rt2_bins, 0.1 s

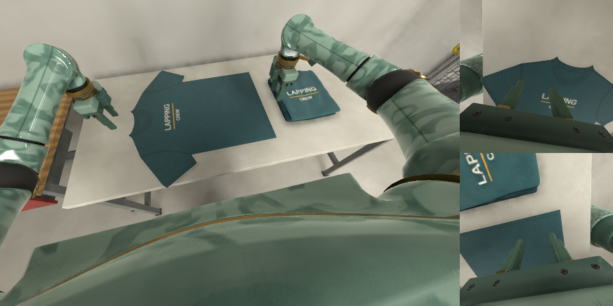R 541 -309 190, -1 0 -100, -100 1 1, 50. L 542 319 194, -1 1 -100, 100 0 -1, 50. Base. Camera 101 -14 638, 43 -10 -90, -22 -97 0

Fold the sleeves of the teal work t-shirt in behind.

0 128 128 121 128 128 128 140 128 128 121 128 128 128 138 128 128 128
